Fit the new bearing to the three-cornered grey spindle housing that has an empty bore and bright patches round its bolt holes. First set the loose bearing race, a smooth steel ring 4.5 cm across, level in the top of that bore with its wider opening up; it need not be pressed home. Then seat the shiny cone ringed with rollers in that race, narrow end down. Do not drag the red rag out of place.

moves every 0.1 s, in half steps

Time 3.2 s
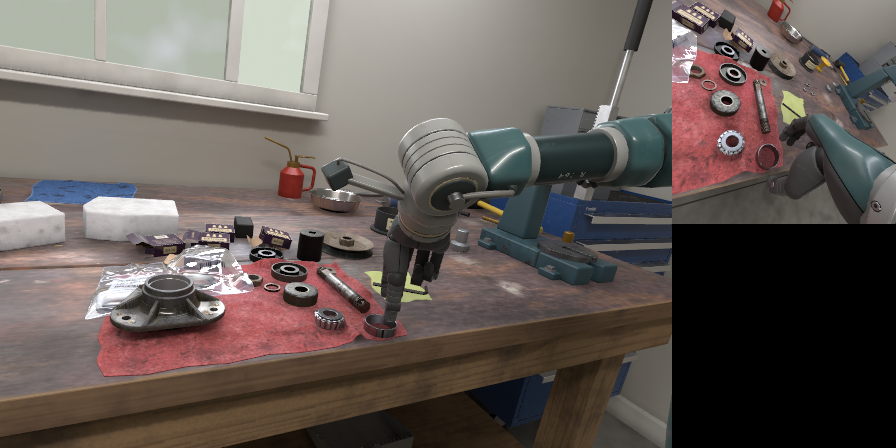C515 R525558382500600502514498599057t515511624i524583625m506583625r490540566l479539560e603494365

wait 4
R498498496
hold
R497498497
hold
R498498496
hold
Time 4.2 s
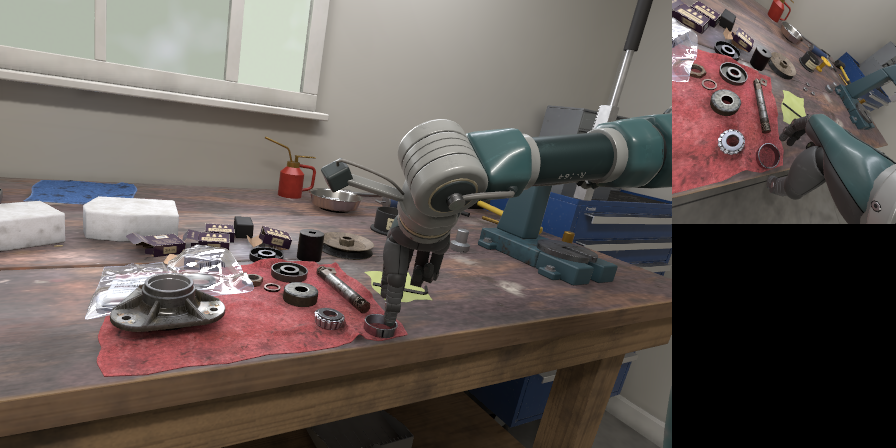C515 R525558382500600502513498599057t515511624i524583625m506583625r490540566l479539560e603494365

R496506502
R488520507501500497500
R486530508
R491534504
R497530499
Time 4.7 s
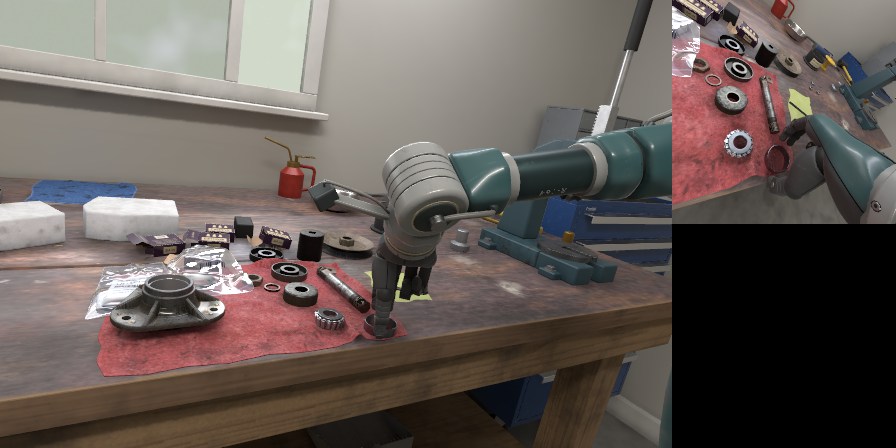C515 R522565384501600502513498599057t515511624i524583625m506583625r490540566l479539560e599497365

R501522497
R501510497
R498504496
R498502496500502500500
Rt500499500
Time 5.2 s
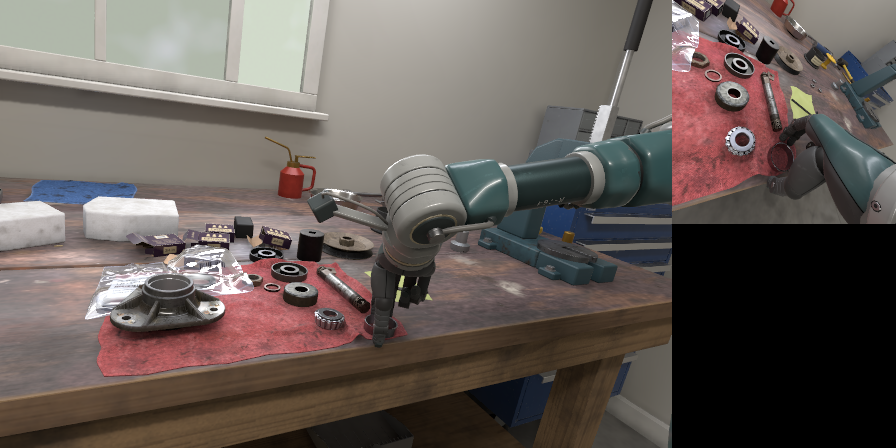C515 R523567384501600503514497599057t515511624i523583625m506583625r490540566l479539560e599498365

R499502498500500500500
R501498497m501499501
R501492497
hold
R499494498
Rt500501500i500499500m499499499
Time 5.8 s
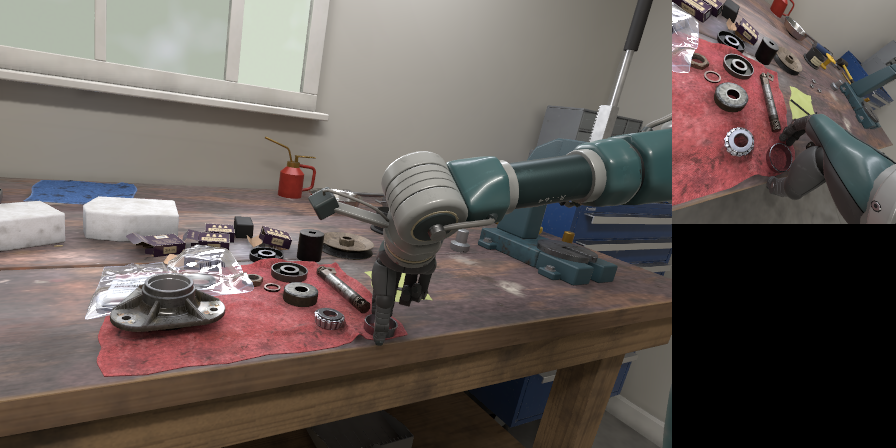C515 R523566384501600503514497599057t515511624i523583625m507583626r490540566l479539560e599498365

Rt500506500i500494500m499493499
Rt500512500i500488500m500488500
Rt500512500i500488500m500488500
Rt500511500i500490500m500495500
Rt500500499i500500499m500499500
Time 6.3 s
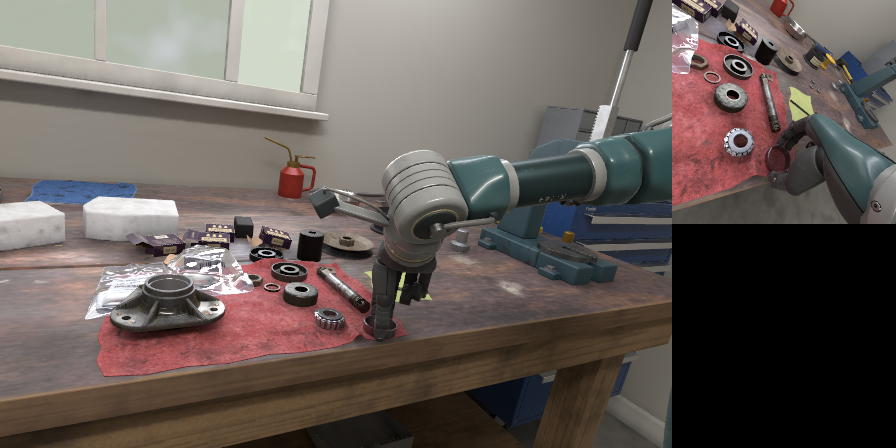C515 R523566384501600503514497599040t515518625i524572626m506573626r490540566l479539560e599498365

Rt501505499i500499499m500498499r500500498l500500498
R498490496m500497499r500500497l501500497
R498478496t501507499i500497500m500496499
R499468498r500500497l501500497
R499466498t500506499r500500497
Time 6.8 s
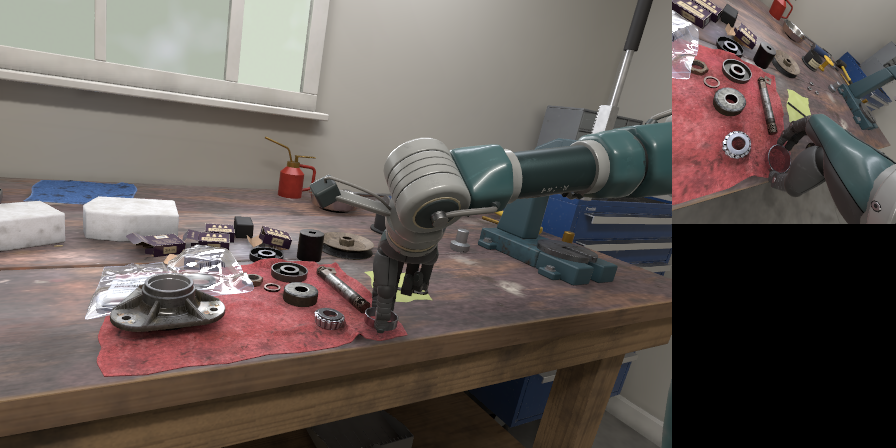C515 R523562384501600503514497599040t515518624i524573625m506573626r490540563l479539557e600496365

R498476496l500500498
R498488496
Rr500501498l500501499
hold
hold
R489494496500496500500
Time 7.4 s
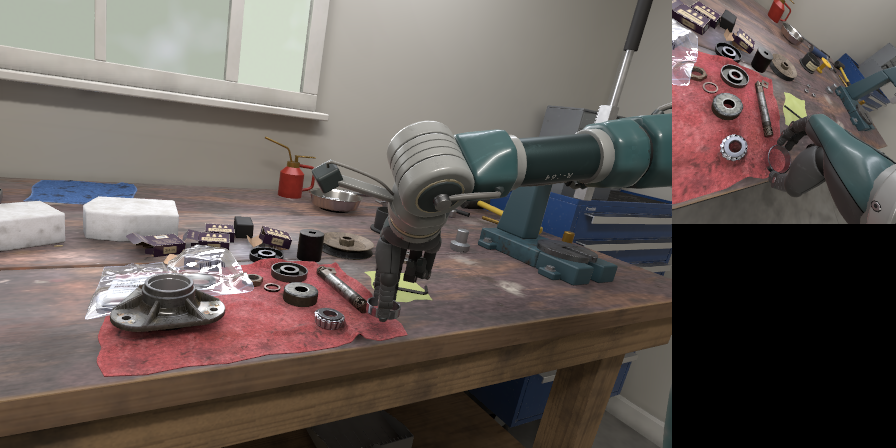C515 R523559384501600503514497599040t515518624i524573625m506573626r490541560l479540554e600494365

R476486495500490500500
R455476491500484500500
R436466489500480500500
R419460485500478500500
R410460483500476500500
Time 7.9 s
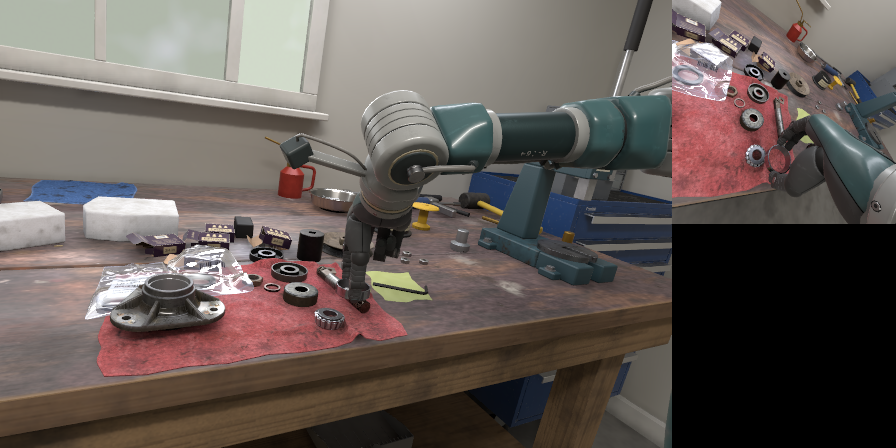C515 R509552382501600502499498600040t515518624i524573625m506573626r490541560l479540554e591491367

R403468484501474502500
R401478483501472502500
R398488481500472500500
R398496481500472500500
R398502481501474502500
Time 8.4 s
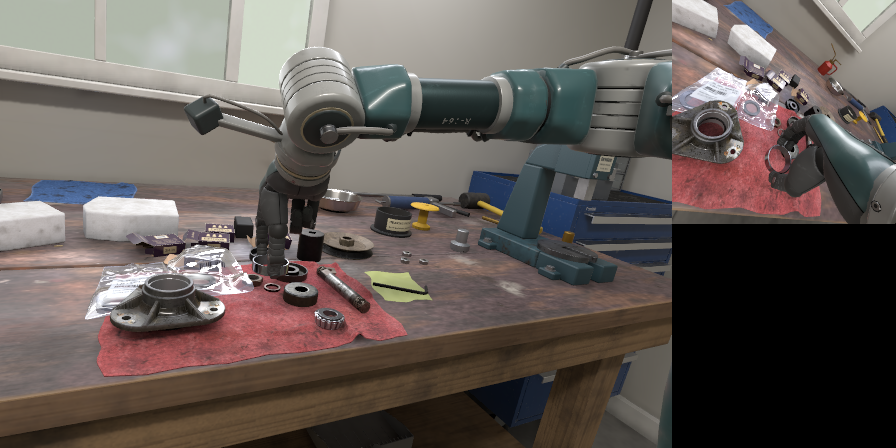C515 R482547378500600502473498596040t515518624i524573625m506573626r490541560l479540554e570489368

R399504483501476502500
R405502483501478502500
R417502484501482502500
R435502487501486502500
R455502491
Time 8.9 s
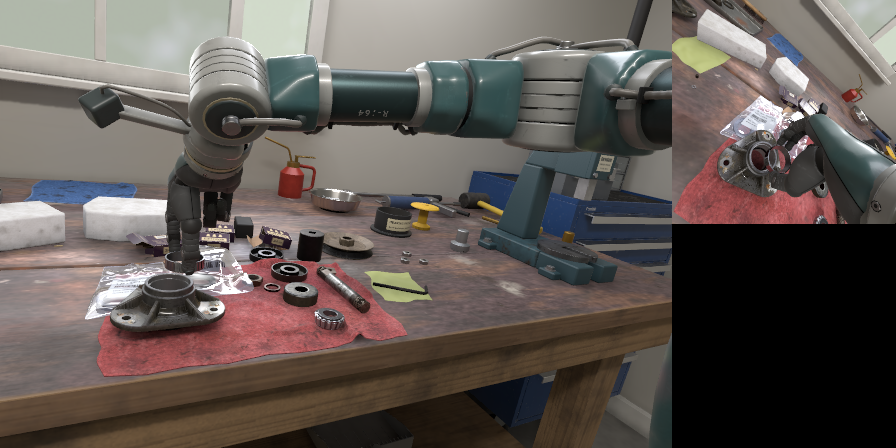C515 R458548374499600502455498589040t515518624i524573625m506573626r490541560l479540554e552490364

R476500495
hold
R498498496
hold
hold
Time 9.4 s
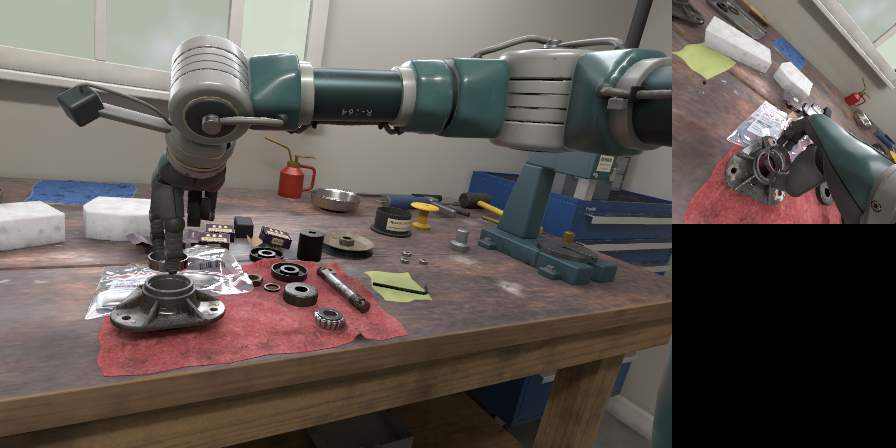C515 R455548373499600502455497589040t515518624i524573625m506573626r490541560l479540554e549491363

R501508497
R502520495
R504524494
R502520495
R501514497
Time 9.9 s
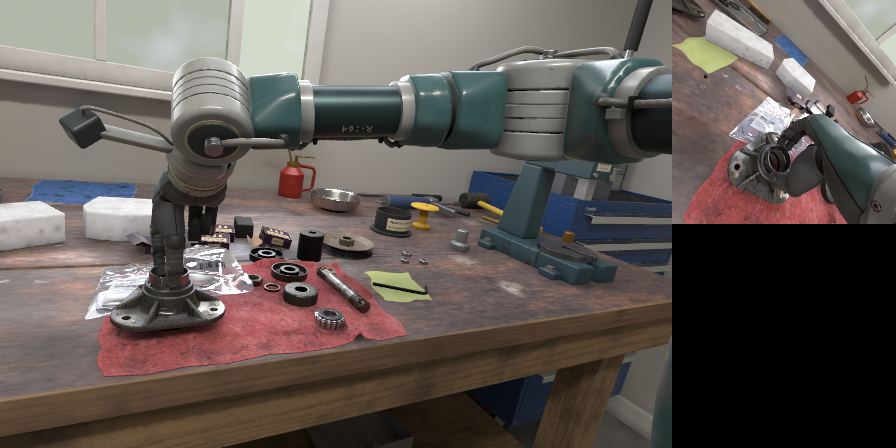C515 R455553373499600502455497589040t515518624i524573625m506573626r490541560l479540554e550493363

R499512498
R499508498
hold
hold
Rt500504500i499498500m500498500r500501499l500500499
Rt500501500i500499500m500499500r500500499l500500499
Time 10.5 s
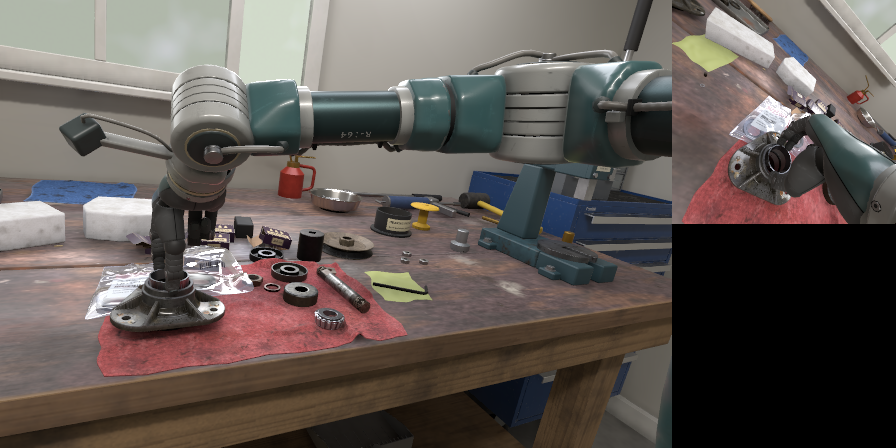C515 R455554373498600503455497589040t515518624i524573625m506572625r490541560l479540554e550494363

Rt500499500i500501500m500501500r500499500l500500501
Rt500499500i500502500m500502500r500500501l500500501
Rt500498500i500503500m500503500
Rt500498500i500503500m500504501
Rt500494500i500507500m500510501r500500501l500500501
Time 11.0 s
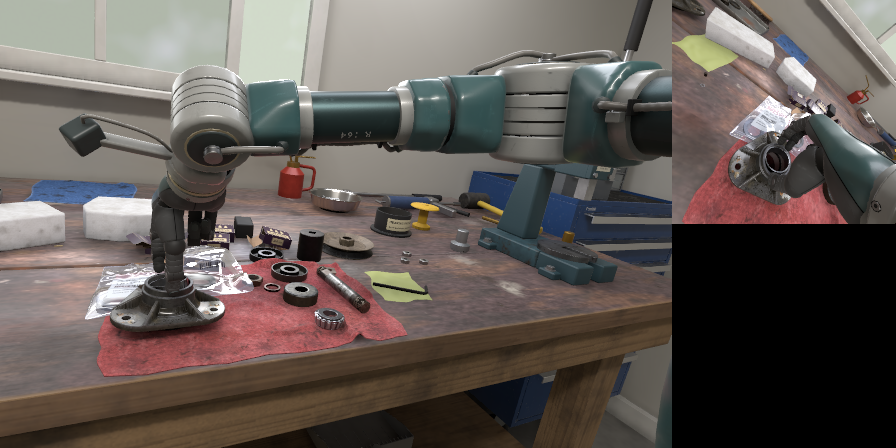C515 R455554373499600503455497589044t515515624i524575626m506573625r490541560l478540554e549494363

Rt500494500m500511501r500499503l501499502
Rt500496500r500498503l501499503
Rt500501500m500501500r500499503l501499503
Rt500502500l500500502
Rr500500502l500500502
hold
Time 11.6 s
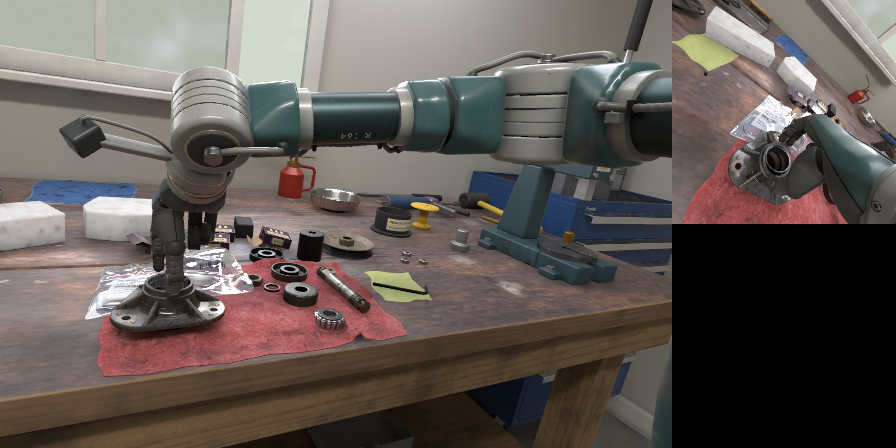C515 R455554373499600502455497589054t515512624i524581626m506582626r490540565l479539559e550494363

Rr500500502
hold
R501496497
R503482497
R510470498
R535470504
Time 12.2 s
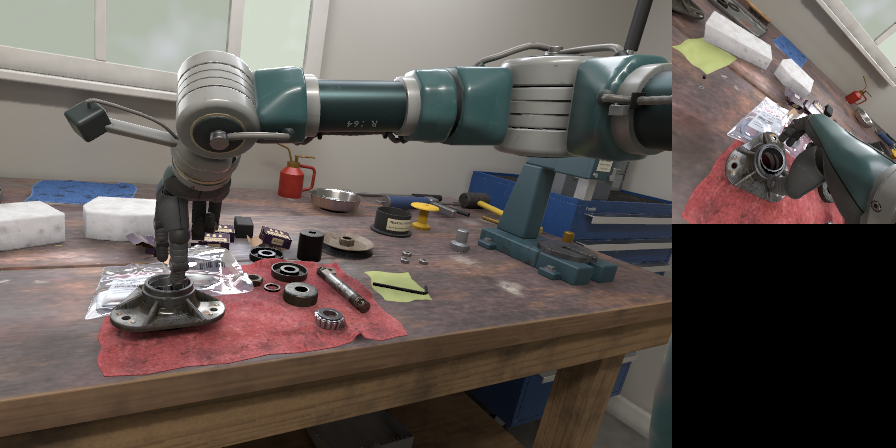C515 R457550373499600503455497589054t515512624i524581626m506582626r490540566l479539559e551492364

R561478510
R583490514497498499500
R592504516
R595512517
R594516515
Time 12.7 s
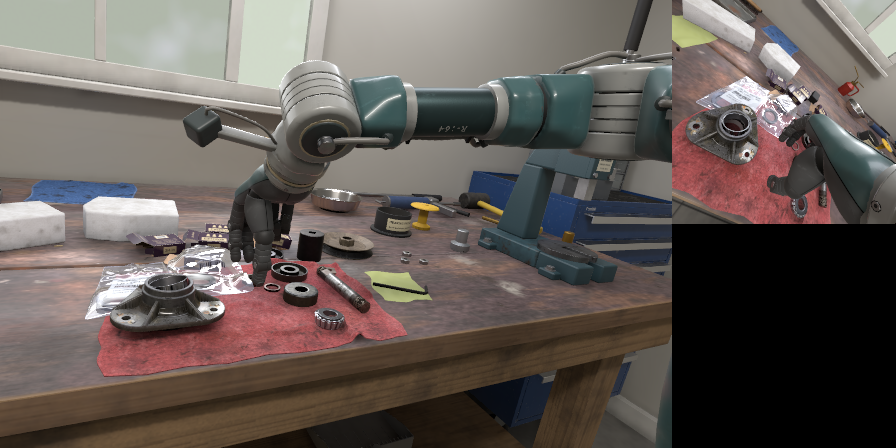C515 R481550378499600502454498589054t515512624i524581626m506582626r490540566l479539559e573490368

R592518514
R588520516
R578518514
R566514510499500498500
R546510506
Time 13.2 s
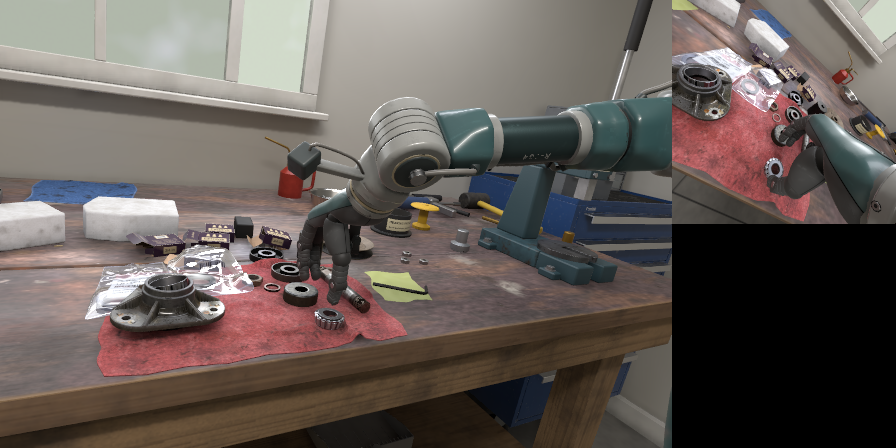C515 R502555382499600501454498589054t515512624i524581626m506582626r490540566l479539559e595492367

R529506502
R513504501
hold
hold
hold
R485490496
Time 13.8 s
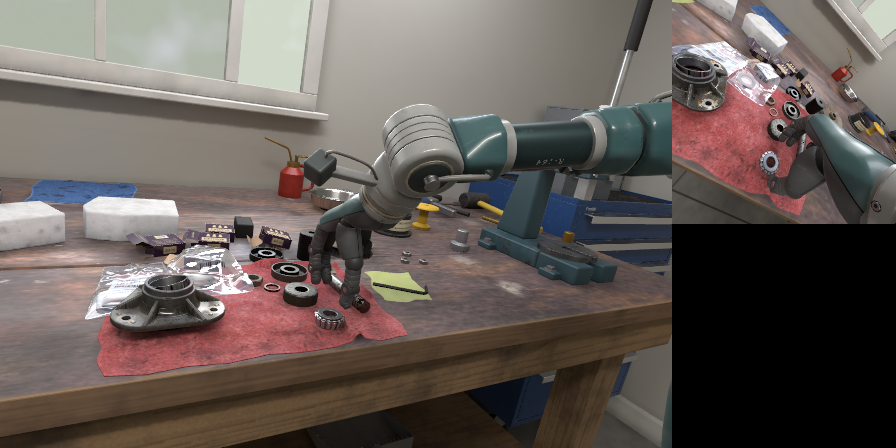C515 R505555383499600501454499589054t515512624i524581626m506582626r490540566l479539559e599492366

R467480495
R446470496
R428464495
R412468495
R403478492
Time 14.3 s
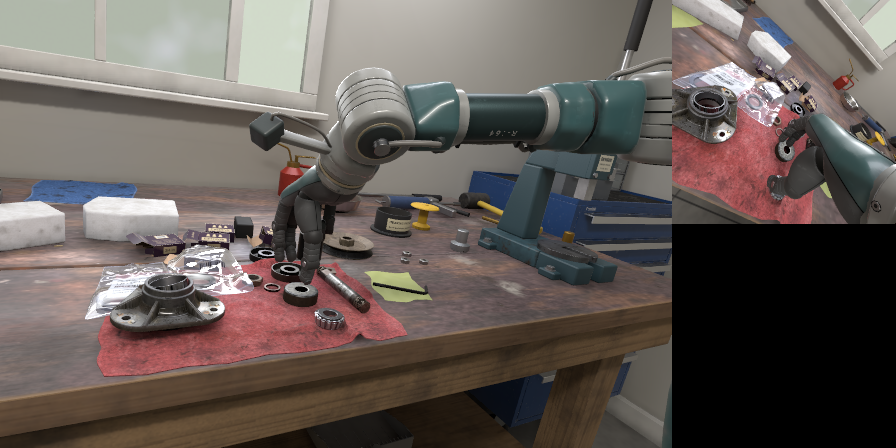C515 R489548382500600501454499589054t515512624i524581626m506582626r490540566l479539559e584489368

R398488492
R398496492503500501500
R398500492
R402502491
R418514492
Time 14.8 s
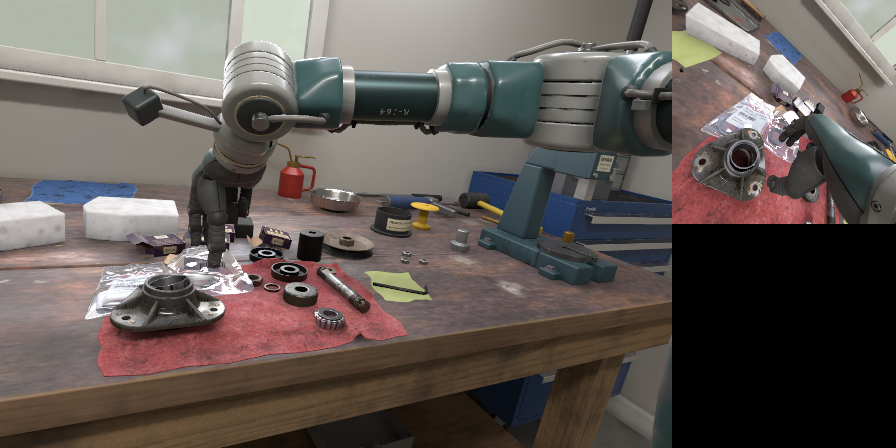C515 R462547381500600501454499589054t515512624i524581626m506582626r490540566l479539559e557490366

R438524494
R466528497
R488526497
R499522498
R499516498
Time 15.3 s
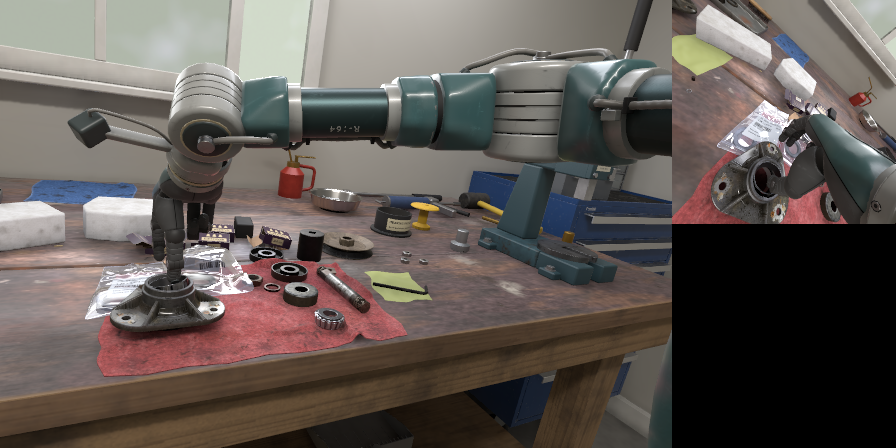C515 R453554380499600501454498589054t515512624i524581626m506582626r490540566l479539559e548494363

R499508498
hold
hold
R503498497
R505498496
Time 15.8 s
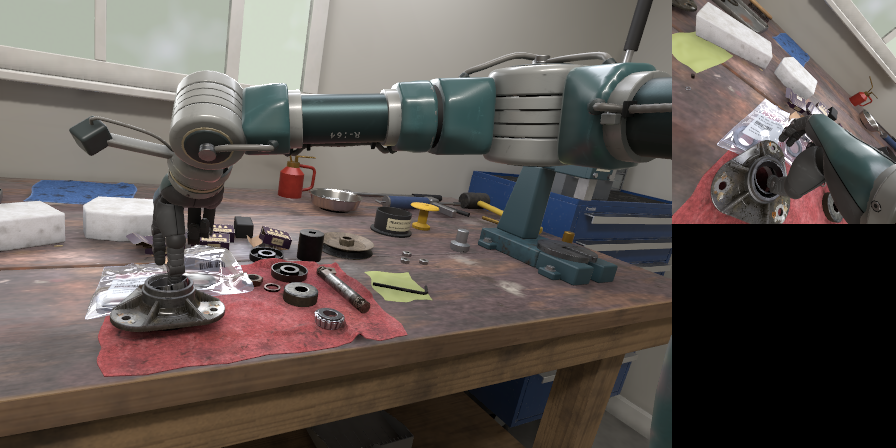C515 R453555380499600502454498589054t515512624i524581626m506582626r490540566l479539559e548494363

R505498496
R505500496
R505500496
hold
R503500497
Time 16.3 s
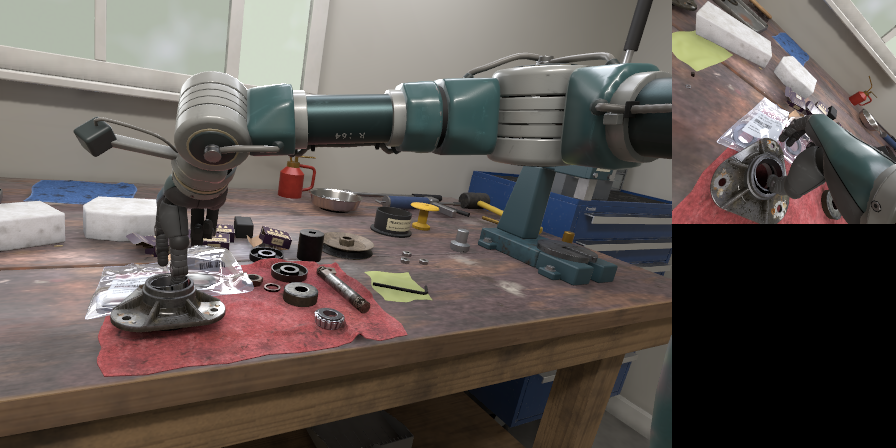C515 R454555380499600502454498589054t515513624i524581626m506582626r490540566l479539559e549494363

hold
hold
R501498497t499499500
hold
hold
hold
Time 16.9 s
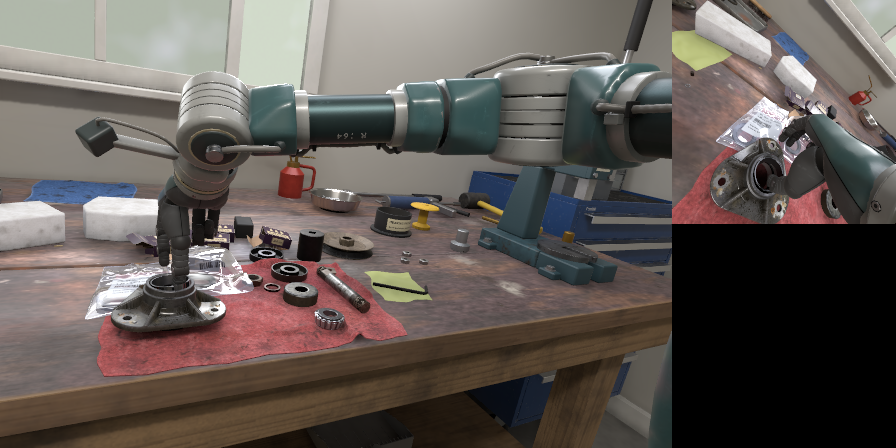C515 R455555380499600502454498589054t515513624i524581626m506582626r490540566l479539559e550494363

R501500497t499498500
R503500497
hold
hold
hold
R497498497
